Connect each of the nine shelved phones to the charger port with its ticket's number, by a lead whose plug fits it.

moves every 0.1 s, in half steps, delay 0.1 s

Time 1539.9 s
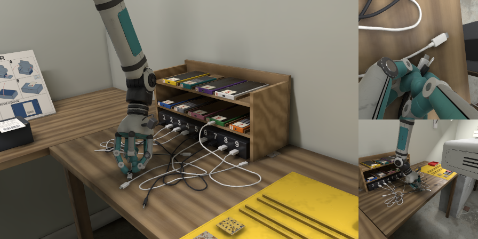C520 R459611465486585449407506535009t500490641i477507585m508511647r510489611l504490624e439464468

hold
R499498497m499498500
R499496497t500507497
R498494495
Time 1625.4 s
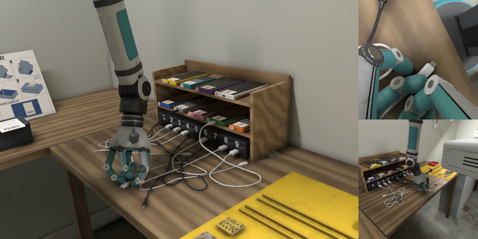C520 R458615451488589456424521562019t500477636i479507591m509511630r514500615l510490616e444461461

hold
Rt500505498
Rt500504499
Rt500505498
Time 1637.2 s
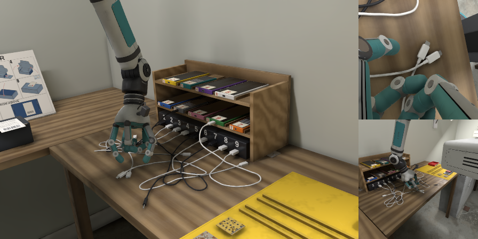C520 R458606472490586450410514542036t500459647i479507590m513518647r514501615l510491616e434460471

Rt500512499
hold
hold
hold
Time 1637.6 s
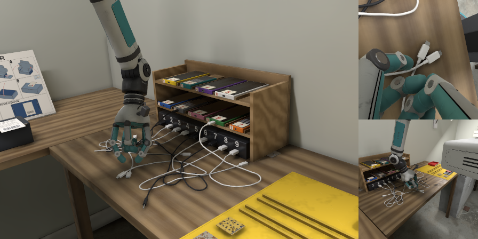C520 R458606472490586450410514542022t500476646i479507590m512516647r514501615l510491616e434460471

hold
R491500488502494505500
R481500476504488509500
R472500464508482514500
R466500458508478518500
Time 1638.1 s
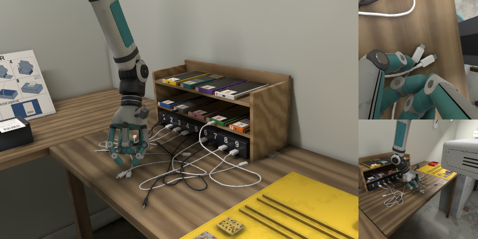C520 R454606468489587452406507534022t500476646i479507590m512516647r514501615l510491616e435458469

R464502457508476518500
R469504462506478517500
R479510472505486512500
R490514485503494506500
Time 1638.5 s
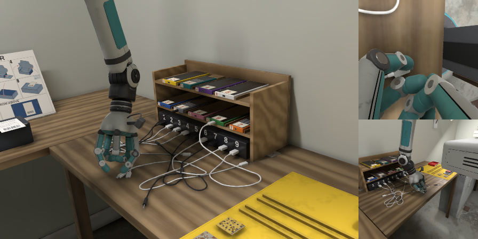C520 R448607461486587454402495520022t500476646i479507590m512516647r514501615l510491616e435456468

R498514495
R504510500
R510506503
R516500504
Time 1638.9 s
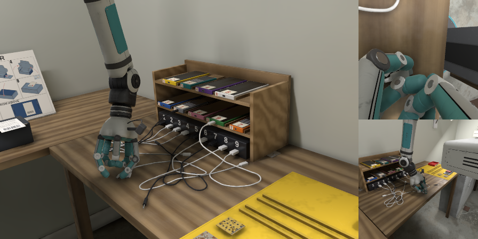C520 R449610460485587454402493519022t500477646i479507590m512516647r514501615l510491616e437458468

R521498507t500503498
R521500507t500504497
R521498507t500501499
R518496508t500498501
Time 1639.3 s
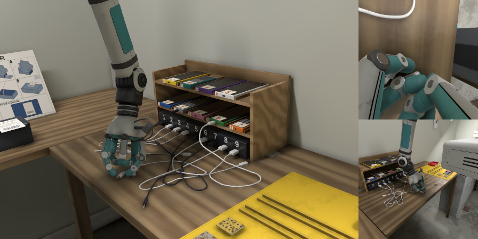C520 R453611462485588454402493519020t500480643i479507590m512516647r514501615l510491616e438459467

R510492506499502497500t500497502
R501484503500506496500t500498502
R495474509500514491500
R492468514501520487500
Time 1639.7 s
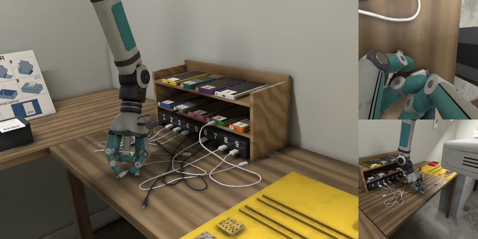C520 R454607464485588455403496524022t500477646i479507590m512516647r514501615l510491616e437457467

R494470515502520485500
R495478509500516488500
R498488503
R500494500501502498500
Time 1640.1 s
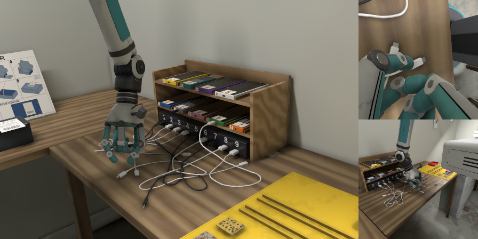C520 R454603467488589456406504535022t500477646i479507590m512516647r514501615l510491616e434453467

hold
hold
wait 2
R499500497e503504504
Re506502506
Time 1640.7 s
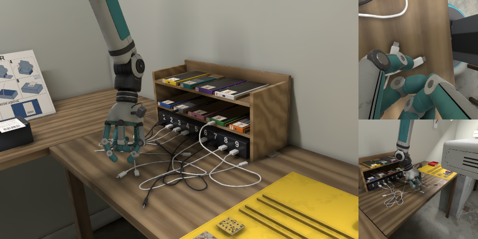C520 R454603467488589457407505535022t500477646i479507590m512516647r514501615l510491616e434452466

Re507500508
Re509500509
Re509500509
Re509498509
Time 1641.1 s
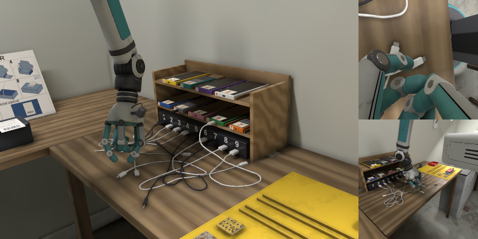C520 R454603467488589457407505535022t500477646i479507590m512516647r514501615l510491616e435452468

Re507498508
hold
hold
hold
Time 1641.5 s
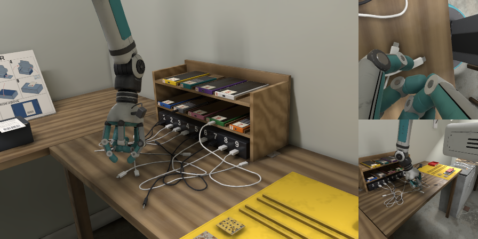C520 R454603467488589457407505535022t500477646i479507590m512516647r514501615l510491616e437451469

hold
hold
R507490492504508497500
R512484486507514495500
R518480476509520491500
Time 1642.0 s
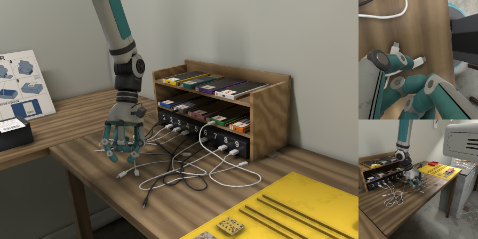C520 R454602467488590458407505537022t500477646i479507590m512516647r514501615l510491616e437450468

R523478471510526490500
R525476468513528489500
R524478470512526486500
R519482474509522489500
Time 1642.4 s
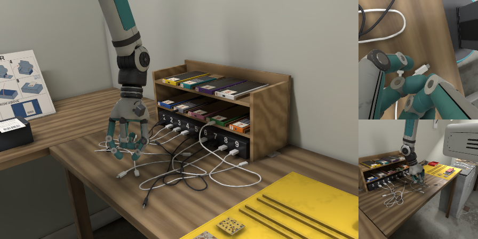C520 R459598462488594468416507554022t500477646i479507590m512516647r514501615l510491616e440443460

R514486483507516492500
R508492490
hold
R499498497500500500500
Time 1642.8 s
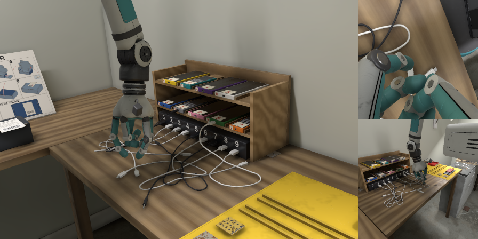C520 R463595458490596474424509564022t500477646i479507590m512516647r514501615l510491616e441439455

hold
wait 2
Rt500513490i534489550m494492487r486507515l468499529
Rt500511487i596469560m496494486r484511516l402476529
Rt500504489i630458533m500500491r484513514l383472511
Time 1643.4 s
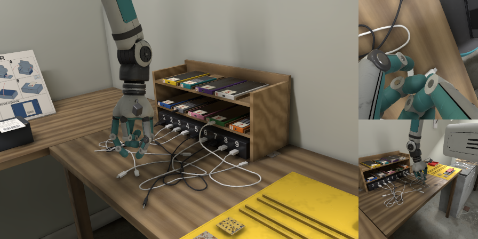C520 R463595458490596474424509564017t500480644i480506599m510514644r512502619l507491620e441439455

Rt500496493m504503493r486510506l411475494
Rt500491498i560482477m504504495r488514506l460492483
Rt500489499i520494486m505506497r490511503l486498491
Rt500488500i509497492m506509499r489509501l489498491
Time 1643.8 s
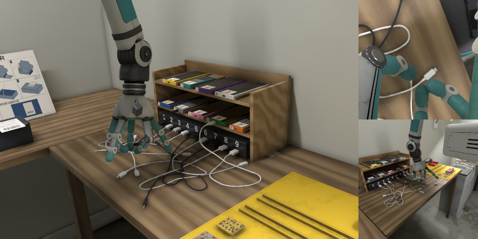C520 R463595458490596474424509564024t500480633i606465635m512517633r493517632l396466637e441439455

Rt500491501
Rm503504500
Rt500499499r497501500
hold
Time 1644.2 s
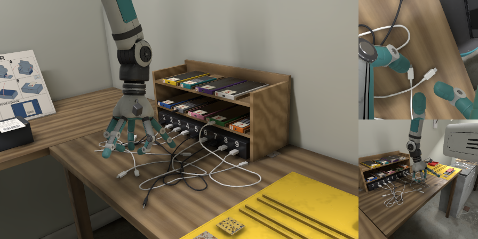C520 R463595458490596474424509564043t500470633i613463629m517524632r483524633l387464629e441439455

Rr499500500
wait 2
Ri495502503r504495503l504501503
Ri483506513l517505513
Ri480507514r503496503l519506514
Ri479507513r500500504l521507513
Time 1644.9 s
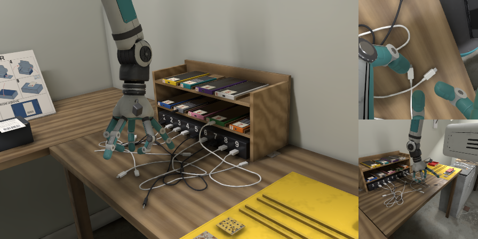C520 R463595458490596474424509564040t500470632i604466636m517524632r485520635l395466636e441439455

Ri478507511r498502505l522507511
Ri477507509r498503505l523507509
Ri476508507r497504505l524507507
Ri476508505r497504505l524508505
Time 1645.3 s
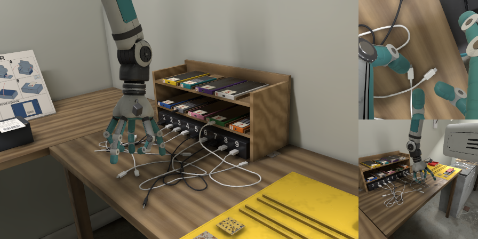C520 R463595458490596474424509564042t500470632i577475650m517524632r484523641l422475650e441439455

Ri476508503r497505505l524508503
Ri476508501r498503503l522507501
Ri476508499l517505499
Ri476508497l512504498
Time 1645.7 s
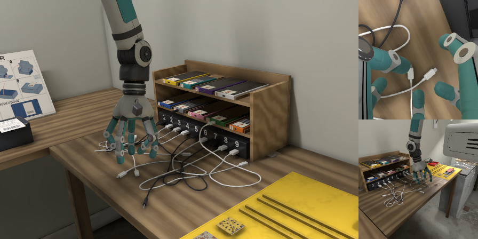C520 R463595458490596474424509564046t500471633i549484653m517524632r480528646l450484653e441439455

Ri477507495l509503497
Ri478507493l508503497
Ri478507491l507502497
Ri479507489l507502496
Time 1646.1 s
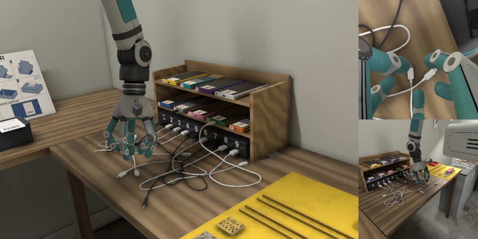C520 R463595458490596474424509564046t500470632i518494646m517524632r480528646l463488649e441439455

Ri480506488
Ri482506486
Ri483506485
Ri484505484
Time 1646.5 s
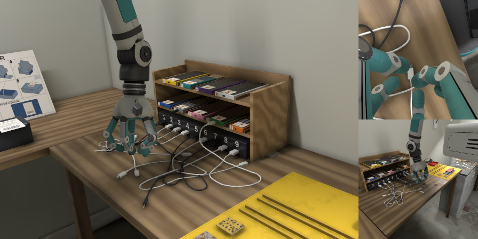C520 R463595458490596474424509564046t500470632i497501633m517524632r480528646l467489646e441439455

Ri486504482
Ri489503484
Ri493502487
Ri497501489
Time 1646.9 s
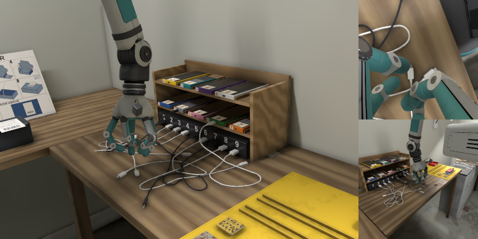C520 R463595458490596474424509564046t500470632i480506612m517524632r480528646l468489646e441439455

Ri499501491
Ri500500492
Ri500500492
Ri500500492
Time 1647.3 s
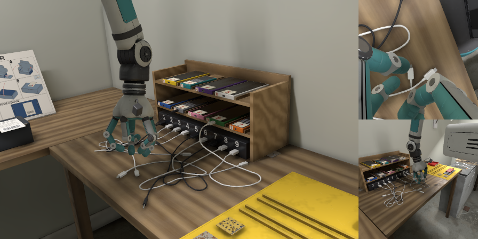C520 R463595458490596474424509564046t500470632i479507601m517524632r480528646l468489646e441439455

Ri501500492
hold
hold
Rr506491500l511504500
Rr506492501l510503501
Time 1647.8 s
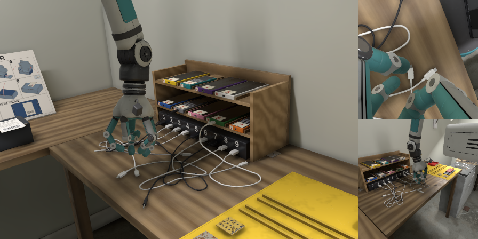C520 R463595458490596474424509564046t500470632i480507593m517524632r480528646l468489646e441439455

Rr512483490l520507490
Rr512483489l520507489
Rr512483488l519506488
Rr511485486l517506486
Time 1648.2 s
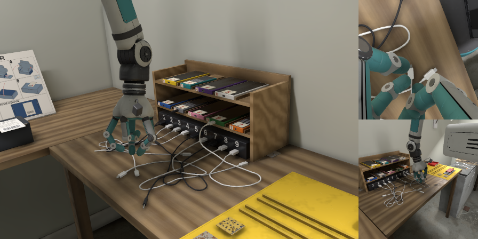C520 R463595458490596474424509564034t500470632i480507593m517524632r491512640l486496640e441439455

Rr510486485l516506485
Rr508485485l515508485
Rr505485484l513509484
Rr503484484l512510484
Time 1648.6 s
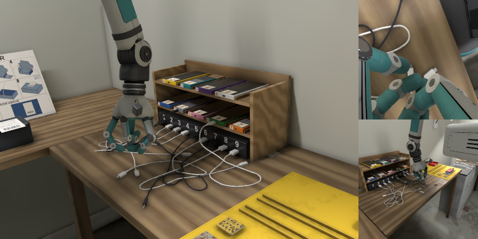C520 R463595458490596474424509564028t500470632i480507593m517524632r506504629l503494628e441439455

Rr502484483l511511483
Rr501484483l510512483
R496502500498500499500r500484483l509513483
R483518518488500500500r500484483l508513483
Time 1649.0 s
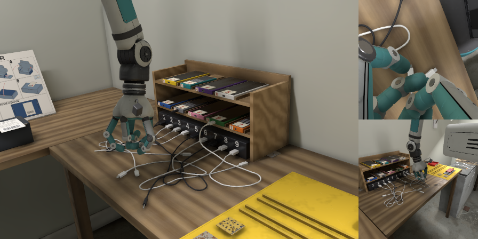C520 R463595458490596474424510564031t500470633i480507593m517524632r511502622l509492621e441439455

R471534536477500503500r499484483l508514483
R464542544473500503500r499484483l508514483
R465540542476500503500r498485483l507514483
R477524524485500503500
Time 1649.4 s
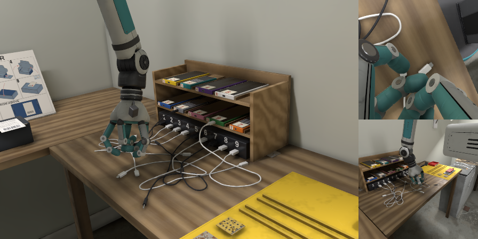C520 R456603466488590458424519562032t500470632i480507593m517524632r513501619l510491618e438452469

Rr498485483l507514483
Ri500500501
Rr497485483
Rr498487487l505511488
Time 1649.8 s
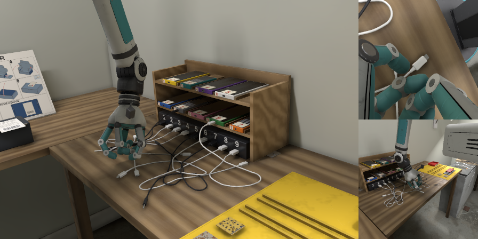C520 R454605468487588454424521561032t500470632i480507592m517524632r513501617l511491617e437454470

hold
Rl505511488
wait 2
Rm496494502
hold
Rm492489492
Rm492489491
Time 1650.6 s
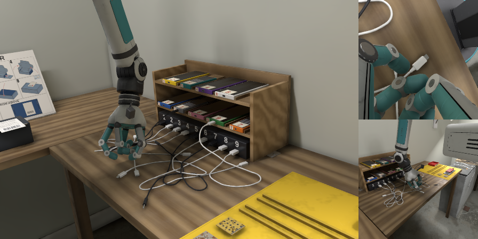C520 R454605468487588454424521561029t500470632i480507592m514519634r513501617l511491616e437454470

Rm492490491
Rm493490490l505511488
Rm493490490
Rm493491490
Rm492491490l505511488
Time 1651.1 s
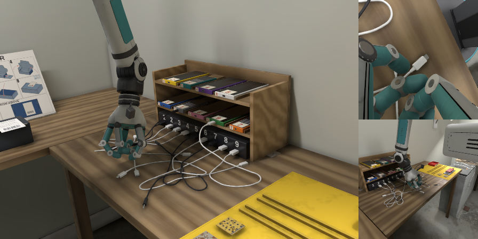C520 R454605468487588454424521561023t500470632i479507591m510512629r513500616l510490615e437454470

Rr498488487
Rm492491490
hold
R499500497m496496496r499495495l502505495
R500510496
R500522491
R500532488m496496496
R498534487501500498500
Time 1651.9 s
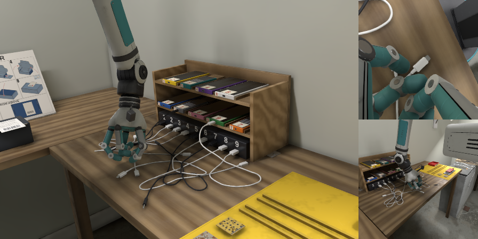C520 R454607467487588454424521561023t500470633i479507591m510512630r513500616l510489615e438456470

R497530489
R498520492
R497512494
R497506496
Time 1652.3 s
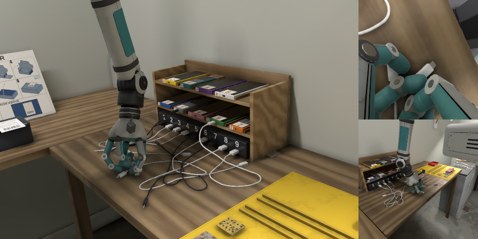C520 R454614465488588455424521561023t500470632i479507591m510512630r512500616l510489615e439462471

hold
hold
hold
Rt500503504
hold
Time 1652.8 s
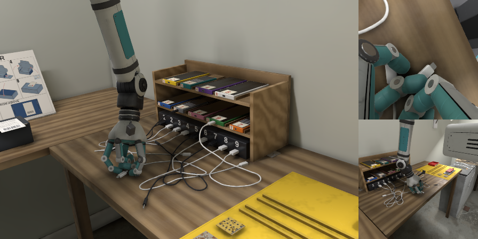C520 R454615465488588455424521561023t500470632i479507591m510512630r512500616l510489615e439463471

Rt500506500
R501500498t500510496
Rt500510496
Rt500509496
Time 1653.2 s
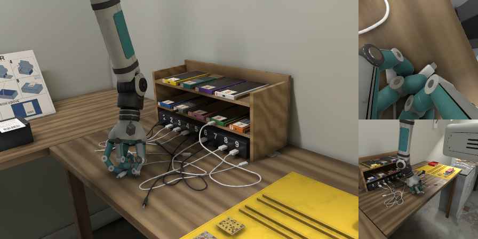C520 R454615465488588455424521561016t500481632i479507591m510512630r512500616l510489615e439463471

Rt500509495
Rt500509495
Rt500509495
Rt500509495
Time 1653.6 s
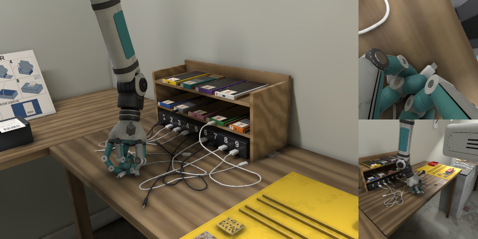C520 R454615465488588455424521561012t500486630i479507590m510513630r512500616l510490615e440463471

Rt500509495m496496496
hold
Rt500508495l502505495
Rt500508495
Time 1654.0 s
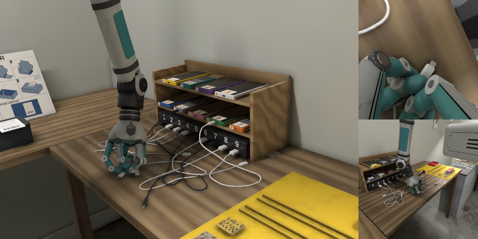C520 R454615465488588455424521561011t500489631i479507590m510513631r512501616l510490615e440463471

Rt500509494
Rt500509494
R499502497m496495496
hold
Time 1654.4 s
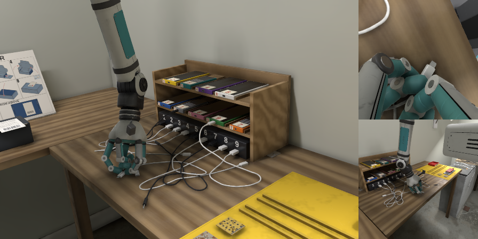C520 R454615465488588455424521561011t500490631i479507590m510514631r512501616l510490615e440463471

hold
R499504497t500506496
R499502497m496494495
R497492496
R497482496
R498476499
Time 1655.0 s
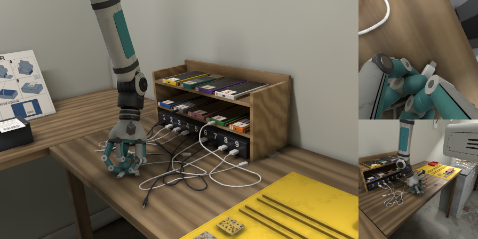C520 R454614465488588455424521561010t500491632i479507590m510514631r512501616l510490615e439462471

R498474499m497496496
R499484497
hold
Rm497496497
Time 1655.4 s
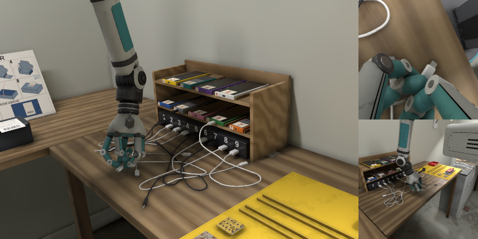C520 R454610465488588455424521561010t500491632i479507590m510515631r512501616l510490615e439458470

hold
hold
Re501502503
hold
